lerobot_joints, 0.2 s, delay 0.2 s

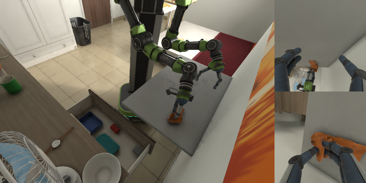R joints -41 39 55 -57 -66 -110, 688 130 904, 36 -13 -93, -88 29 -38, 3, tips 0 -9 145, 12 12 146, -12 12 146. L joints 41 -13 129 21 -67 -156, 442 378 921, 47 -36 -81, 63 78 1, 100, tips 0 59 145, 12 -58 146, -12 -58 147. Torso joints 619. Base. Camera 1072 -115 1487, -68 6 -73, 1 100 7
{"right_j1.pos": -40.7, "right_j2.pos": 39.5, "right_j3.pos": 55.2, "right_j4.pos": -56.8, "right_j5.pos": -65.7, "right_j6.pos": -109.9, "right_grip.pos": 3, "right_thumb_x.pos": 0.0, "right_thumb_y.pos": -8.8, "right_thumb_z.pos": 145.4, "right_index_x.pos": 11.5, "right_index_y.pos": 11.7, "right_index_z.pos": 145.8, "right_middle_x.pos": -11.5, "right_middle_y.pos": 11.8, "right_middle_z.pos": 146.1, "left_j1.pos": 40.7, "left_j2.pos": -12.8, "left_j3.pos": 128.6, "left_j4.pos": 21.0, "left_j5.pos": -67.2, "left_j6.pos": -155.9, "left_grip.pos": 79, "left_thumb_x.pos": 0.0, "left_thumb_y.pos": 58.8, "left_thumb_z.pos": 145.3, "left_index_x.pos": 11.5, "left_index_y.pos": -57.6, "left_index_z.pos": 146.5, "left_middle_x.pos": -11.5, "left_middle_y.pos": -58.3, "left_middle_z.pos": 146.8, "t1.pos": 618.7, "forward.pos": 0.0, "left.pos": 0.0, "turn_left.pos": 0.0}

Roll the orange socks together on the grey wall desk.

{"right_j1.pos": -46.2, "right_j2.pos": 36.3, "right_j3.pos": 54.2, "right_j4.pos": -76.4, "right_j5.pos": -68.2, "right_j6.pos": -96.1, "right_grip.pos": 0, "right_thumb_x.pos": 0.0, "right_thumb_y.pos": -3.8, "right_thumb_z.pos": 142.8, "right_index_x.pos": 11.5, "right_index_y.pos": 8.0, "right_index_z.pos": 144.4, "right_middle_x.pos": -11.5, "right_middle_y.pos": 7.4, "right_middle_z.pos": 144.7, "left_j1.pos": 40.7, "left_j2.pos": -12.8, "left_j3.pos": 128.5, "left_j4.pos": 20.9, "left_j5.pos": -67.2, "left_j6.pos": -155.9, "left_grip.pos": 79, "left_thumb_x.pos": 0.0, "left_thumb_y.pos": 59.3, "left_thumb_z.pos": 145.1, "left_index_x.pos": 11.5, "left_index_y.pos": -58.0, "left_index_z.pos": 146.4, "left_middle_x.pos": -11.5, "left_middle_y.pos": -58.4, "left_middle_z.pos": 146.1, "t1.pos": 618.7, "forward.pos": -0.1, "left.pos": -0.2, "turn_left.pos": 0.0}
